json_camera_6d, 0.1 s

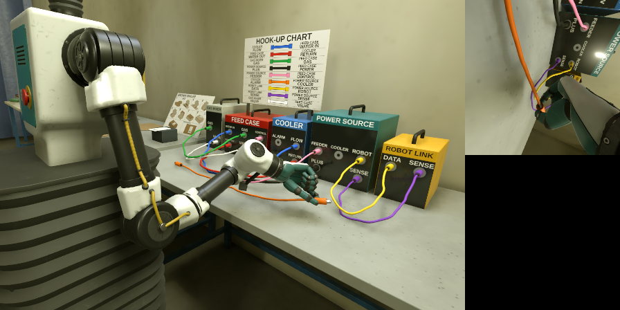R 233 125 739, 67 66 -33, 56 -16 81, 5, tips 15 33 123, 17 61 125, 7 45 62, -10 42 56, -22 42 51. Base. Camera 377, 3 -96 -28
{"arm": {"position": [0.233, 0.125, 0.739], "rotation": [-0.484, 0.731, 0.481, 0.560, -0.164, 0.812], "gripper": 0.005, "thumb": [0.015, 0.033, 0.123], "index": [0.017, 0.061, 0.125], "middle": [0.007, 0.045, 0.062], "ring": [-0.010, 0.042, 0.056], "little": [-0.022, 0.042, 0.051]}, "base": [0.000, 0.000, 0.000]}

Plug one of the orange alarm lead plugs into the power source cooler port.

{"arm": {"position": [0.239, 0.093, 0.731], "rotation": [-0.491, 0.798, 0.349, 0.425, -0.131, 0.896], "gripper": 0.000, "thumb": [0.017, 0.047, 0.119], "index": [0.018, 0.046, 0.120], "middle": [0.007, 0.045, 0.062], "ring": [-0.010, 0.043, 0.055], "little": [-0.022, 0.042, 0.051]}, "base": [0.000, 0.000, 0.000]}
